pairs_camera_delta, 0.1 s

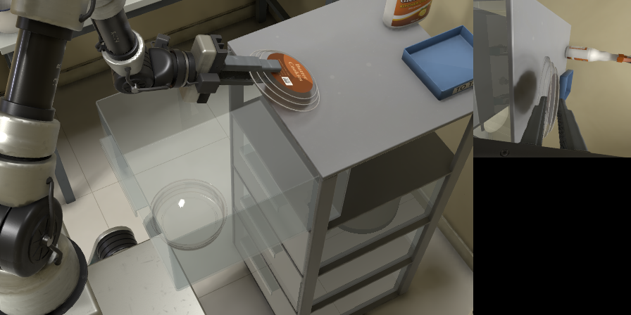R 64 -163 1319, 90 -3 44, 32 -63 -71, 19. Camera 1269, -1 -58 -81

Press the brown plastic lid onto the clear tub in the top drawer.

position x=+12 y=-13 z=-13 rotation rx=+0.0 ry=+0.1 rz=+0.1 grip=-3
